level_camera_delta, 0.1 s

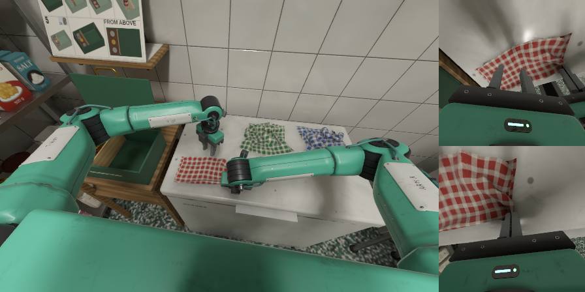R 65 632 286, 3 97 23, 99 0 -14, 2. L -45 565 421, -8 99 -10, 72 -1 -70, 36. Base. Head 9 52. Camera 653, 0 79 62, 100 0 0

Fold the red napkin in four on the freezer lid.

R500500500500500500502 L528508497498486501500 B500500500
